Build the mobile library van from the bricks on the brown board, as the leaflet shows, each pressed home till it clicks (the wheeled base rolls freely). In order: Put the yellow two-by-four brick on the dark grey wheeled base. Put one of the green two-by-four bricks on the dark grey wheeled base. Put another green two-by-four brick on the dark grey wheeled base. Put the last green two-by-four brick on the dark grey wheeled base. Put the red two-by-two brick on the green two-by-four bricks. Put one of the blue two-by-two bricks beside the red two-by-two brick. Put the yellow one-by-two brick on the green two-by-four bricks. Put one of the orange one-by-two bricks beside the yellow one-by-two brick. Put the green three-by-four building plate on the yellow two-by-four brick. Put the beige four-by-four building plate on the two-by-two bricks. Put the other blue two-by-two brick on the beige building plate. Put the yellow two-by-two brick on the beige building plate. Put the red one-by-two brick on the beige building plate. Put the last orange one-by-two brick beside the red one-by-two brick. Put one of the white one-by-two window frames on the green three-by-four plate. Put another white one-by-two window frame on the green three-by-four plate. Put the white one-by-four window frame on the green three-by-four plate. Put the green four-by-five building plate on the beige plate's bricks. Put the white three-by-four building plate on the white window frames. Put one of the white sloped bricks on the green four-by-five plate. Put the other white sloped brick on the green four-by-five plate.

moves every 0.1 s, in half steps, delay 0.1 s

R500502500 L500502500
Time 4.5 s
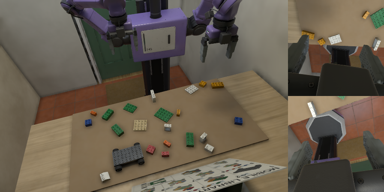C545 R472604428500600500401500489094e411565483 L565607403500600500401500488094e582559485

hold
R500504500e497494498 L500504500e502492501
Re493488496 Le502482501
Re490482494 Le504472500
Re488476492 Le506466502
Re487472491 Le507460500
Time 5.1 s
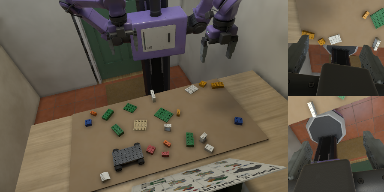C545 R472604428500600500401500489094e410564482 L565607403500600500401500489094e582556485

Re487470491 Le506456499
Re485468490 Le506456499
Re488468490 Le506456499
Re488468490 Le505458496
Re489472491 Le504462498
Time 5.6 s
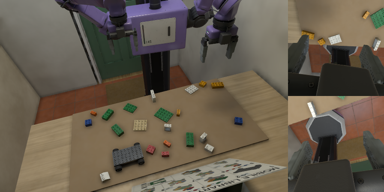C545 R472604428500600500401500489094e407557480 L565607403500600500401500488094e584547485

R500500500e493476493 L500500500e502468497
Re494482494 Le502476497
hold
hold
hold
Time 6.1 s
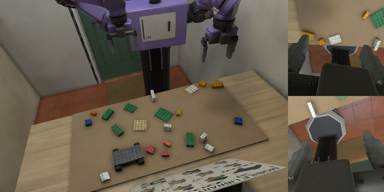C545 R472604428500600500401500489094e405552479 L565607403500600500401500489094e584540484

hold
R494508498 L505510508500500500486
R483522496e478522490 L509524515
R465544492e458550480 L519550529500502500500
R447566487e438578474 L528572542
R425592480e426608479 L539600558500504500500
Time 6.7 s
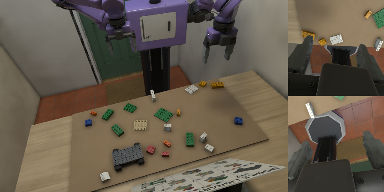C545 R469608427500600500401500489094e402556477 L566611406500600499401500489080e586539486

R409610475e425618495 L546616570500504500500
R400620474e433616512 L551628576500504500500
R402620475e442610524 L552630578500504500500
R413608477e457592527 L552630578500504500500
R426592481 L552630578501506498500
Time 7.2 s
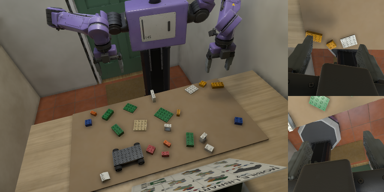C545 R450631422501600500401501489094e386581477 L577636420500600499400500492080e595540491

R448566485 L552630578
R466542490 L551626576500506500500
R483520496 L546614570
L539596558500504500500
L528570542
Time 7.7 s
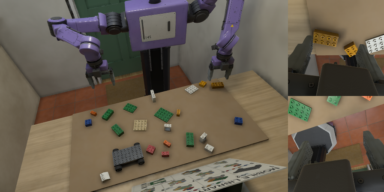C545 R438645419501600500401501489094e381592481 L588665437500600500400500496080e601544487

R498502499 L518546528
L510524514
hold
hold
hold
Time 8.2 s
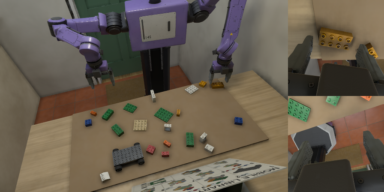C545 R438645419500600500401500489094e381592481 L592675443500600500400500497080e601546482

L500520500500502500500
L501538498500504500495
L501546498
L501538498
L500524500
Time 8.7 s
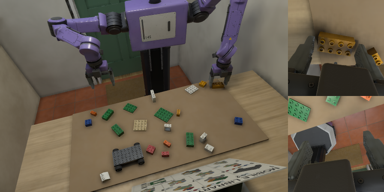C545 R438645419500600500401500489094e381592481 L592682443500600500400500499075e600550476

hold
hold
hold
hold
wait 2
L500502500500500500460
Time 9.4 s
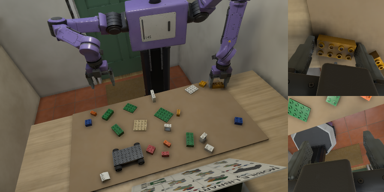C545 R438645419500600500401500489094e381592481 L592683443500600500400500499075e600551475

L500502500500500500460
L500502500500500500460
L500502500500500500490
L500494500500500500490
L500484500500500500490e514492519
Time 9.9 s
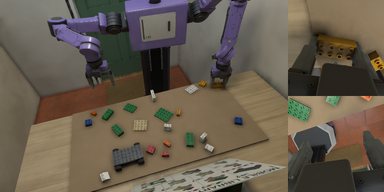C545 R438645419500600500401500489094e381592481 L592683443500600500400500499063e599551475

L500464496500502500500e519482536
L500440488500504500500
L502430468500508500500
L501436443500514500500
L500456415502522501500
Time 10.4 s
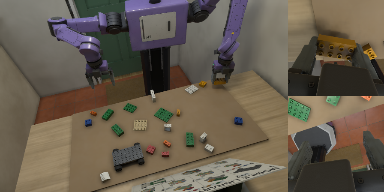C545 R438645419500600500401500489094e381592481 L593672440500600499400500502063e603547483

L501478387502528501500
L500494367500534500500
L500502355500536500500
L500502352497538501500e504574424
L500502352497538501500e498580422
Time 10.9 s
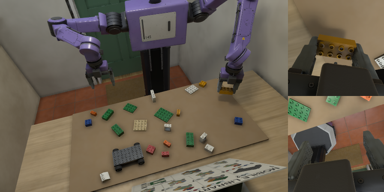C545 R438645419500600500401500489094e381592481 L593667413500600501403500526063e607555475

L501502354497536501500e485584424
L502502356497536501500e470588421
L501504365497534501500e461592427
R500502500 L499504383496530500500e457590434
L498504411497524498500
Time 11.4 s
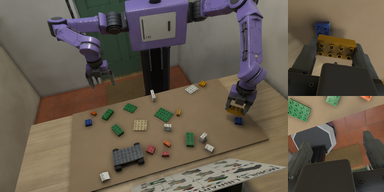C545 R438645419500600500401500489094e381592481 L593667381499600501414499552063e602575457

L498502440497516498500
L499502464
L499502483497504501500
hold
hold
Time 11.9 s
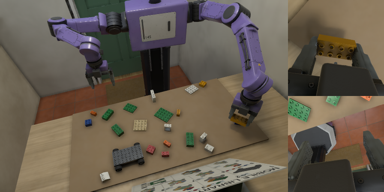C545 R438645419500600500401500489094e381592481 L593667370500600500420500560063e595587450

hold
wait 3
L500504500
hold
hold
hold
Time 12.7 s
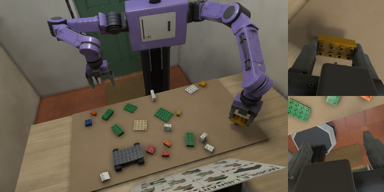C545 R438645419500600500401500489094e381592481 L593668370500600500420500560063e596587450

B500500499
B497500491
B492500477
B486500461
R494500506 L495496504 B482501447
L493498503 B479501436
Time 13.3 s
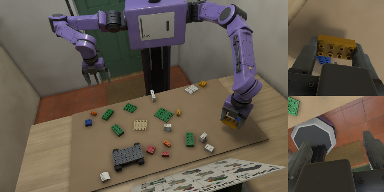C545 R429645429500600500400500497094e379592492 L580668367499600500425500566063e591587448

B477502431
B476502431
R502502501 B477501434
B479501442
B483501452
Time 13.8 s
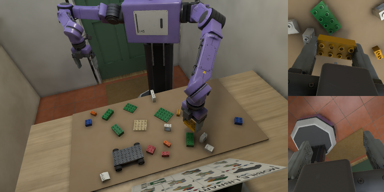C545 R407645465500600500402500522094e374592538 L537668368500600500444500583063e568587442

B488501466
R502502497 L504504498 B494500483
R503502495 B503500491
R504502493 L507504497 B517500485
L500504496 B532499471
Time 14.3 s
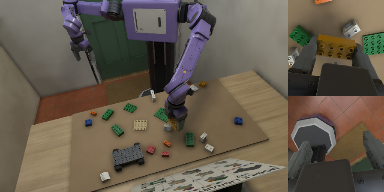C545 R401645478500600499405500531094e375592558 L522667369499600499452500588063e558587441

R494506494 B545498457
R491508496 L489508495 B553498450
B557497447
B555497448
B549498455
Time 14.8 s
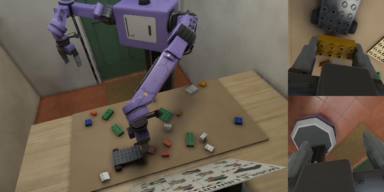C545 R378646473500600500413500548094e368592557 L476668343500600500469500595063e524587407

B537499467
L503498502 B523499479
L507496504
R507496504
L508496503
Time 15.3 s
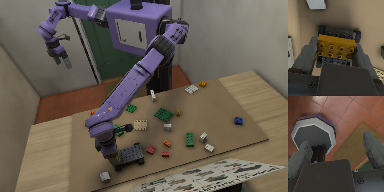C545 R370646472500600500416500554094e365592556 L458668336500600500476500597063e512587396

hold
hold
hold
hold
hold
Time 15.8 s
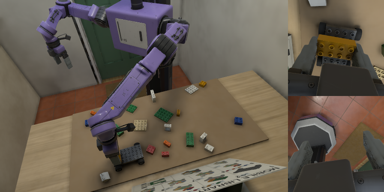C545 R370645472500600500416500554094e365592556 L459668336500600500476500597063e512587396

hold
hold
L494508501
L491514506500498500500
L488518507501496498500
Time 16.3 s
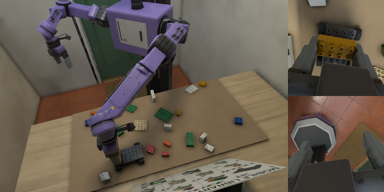C545 R370645472500600500416500554094e365592556 L458668336499600500475500597063e511587396

L488518507
hold
hold
L500504500
hold
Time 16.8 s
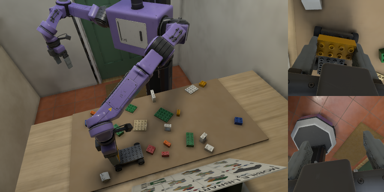C545 R370645472500600500416500554094e365592556 L457671337500600500474500597063e509589396

hold
hold
L502504501
L502508501
L503514499
L500516500
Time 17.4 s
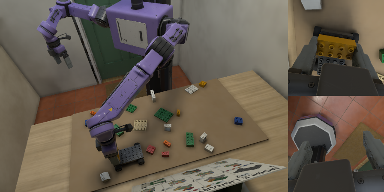C545 R370645472500600500416500554094e365592556 L457671337500600500474500597063e509589396

L500516500
L500512500
L501510503
L501508503
L501510503
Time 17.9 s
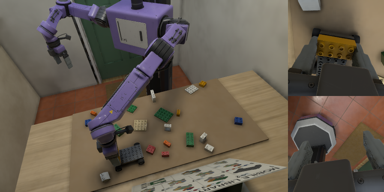C545 R370645472500600500416500554094e365592556 L457674337500600500474500597063e509591396

L499514502
L502522501
L502530501503500499500
L503536499504500498500
L503540499
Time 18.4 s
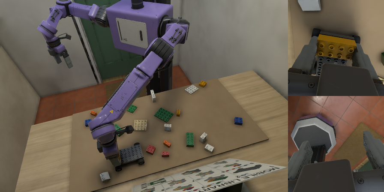C545 R370645472500600500416500554094e365592556 L457675337500600500474500597063e509591396

L503536499
L504536500504500498500
hold
hold
hold
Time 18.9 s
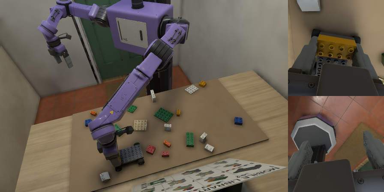C545 R370645473500600499416500554094e365592556 L457675337500600500474500597063e508593396

hold
hold
hold
L503520499503500499500
L500506500500500500500
L500502500
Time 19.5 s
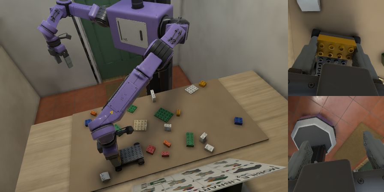C545 R370645473500600499416500554094e365592556 L457675337500600500474500597063e508593396

L500502500500500500514
L503502499500500500508
L502500501
L500488500
L502476501
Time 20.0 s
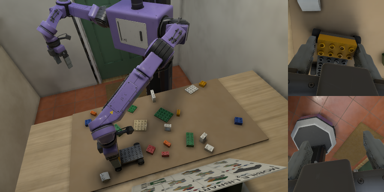C545 R370645472500600500416500554094e365592556 L457675337500600500474500597071e509591396

L512464503
L528460508500504500500
L557470515500508500500
L586486522501512498510
L618498531501516498500e610440499
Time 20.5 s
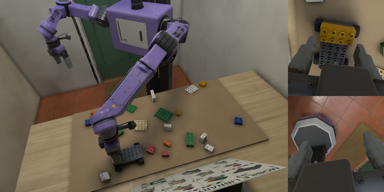C545 R370645472500600500416500554094e365592556 L461668338500600499476500597071e515583396

L639502535501520498500
L652502541502522501500
L656502543502522501500
L654502545503522499500
L656504543501522498500
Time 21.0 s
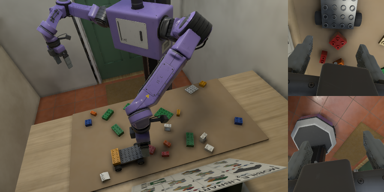C545 R370645472500600500416500554094e365592556 L492667346499600499490501600081e543570398

L656506543501522498500e640504552
L652510541501520498500e636518559
L637526538501518498500e616532553
L615544531502516497500
L582552524502512497500
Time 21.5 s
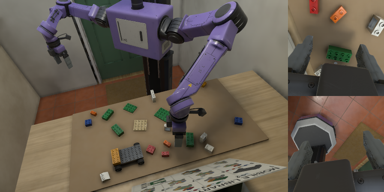C545 R370645472500600500416500554094e365592556 L526668355499600499507501600081e574571410

L554546516502508497500
L531530508501504498500
hold
hold
hold
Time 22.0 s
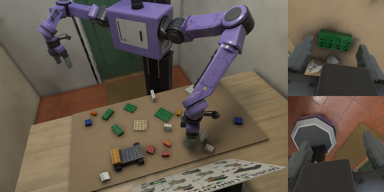C545 R370645472500600500416500554094e365592556 L538677358500600500513500599081e582576414

hold
L499518497
L500534496500498500495
L499540497e499524487
L501532498e501522491
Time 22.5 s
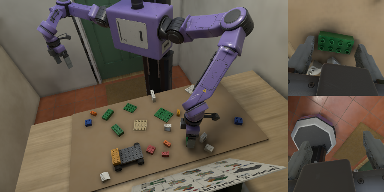C545 R370645472500600500416500554094e365592556 L538680358500600500513500599076e581577412

L500520500
hold
hold
hold
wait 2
L500502500500500500460
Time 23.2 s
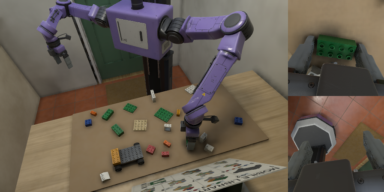C545 R370645472500600500416500554094e365592556 L538683358500600500512500599076e581580411

L500502500500500500460
L500502500500500500460
L500502500500500500490
L500494500500500500490
L500484500500500500490
L496462500
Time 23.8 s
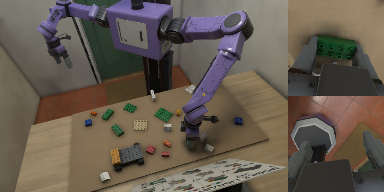C545 R370645472500600500416500554094e365592556 L538683358500600500512500599063e581579412

L485438497500498500500e497468512
L467428493501496498500e485464505
L443436485501492498500
L415456476501486498500
L389478469500482500500
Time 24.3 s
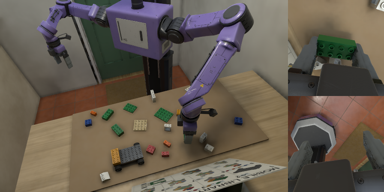C545 R370645472500600500416500554094e365592556 L533670356500600500510500600063e579573412

L368494465499480502500
L357502463499480502500
L353502463499478502500
L353502463498478503500
L353502463498478503500e377524469
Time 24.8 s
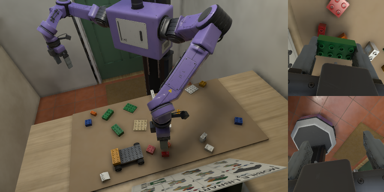C545 R370645472500600500416500554094e365592556 L504667349501600501494499600063e553569401

L355504464498478503500e378536476
L367504467499480502500e385542483
L386502470497482501500e398542492
L411500476497486501500
L440500483
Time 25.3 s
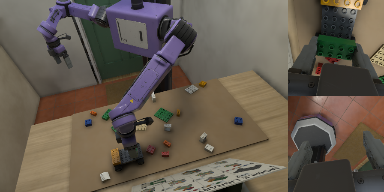C545 R370645472500600500416500554094e365592556 L471668341501600501477500597063e522579396

L466500490499496502500
hold
L498502496499498502500
L501502498
hold
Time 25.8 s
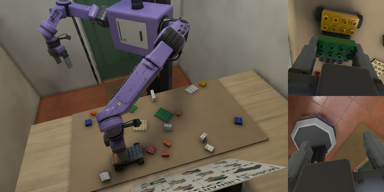C545 R370645472500600500416500554094e365592556 L465667339500600500474500597063e518581396

hold
L498524499
L497542498
L497544498
L497528498
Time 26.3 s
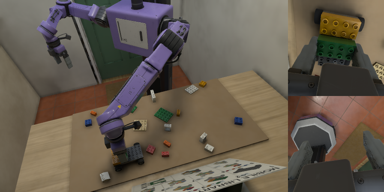C545 R370645472500600500416500554094e365592556 L465672339500600500474500597063e517583395

L499514502
L500508504
L500510504
L501514503
L502522501503500499500
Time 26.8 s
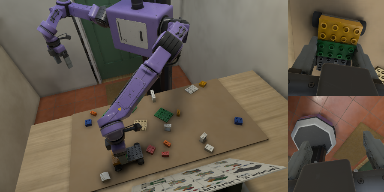C545 R370645472500600500416500554094e365592556 L464674339500600499474501597063e516585395

L503530499
L503536499504500498500
L506540499
hold
hold
